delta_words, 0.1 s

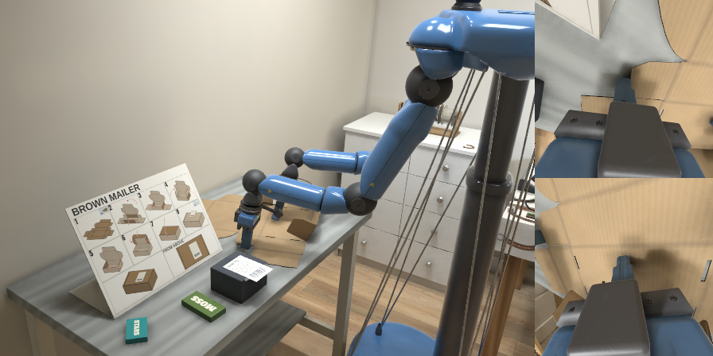R 53 772 1537, -28 92 -29, 11 33 94, 0. L -47 776 1341, -11 99 2, 27 1 96, 0. Base. Camera 1590, 1 38 93, 100 -3 0

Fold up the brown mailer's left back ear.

R down 14 near 2 tipaway 0 L right 2 up 2 away 6 tipaway 3 tipleft 8 open 1 B500500500
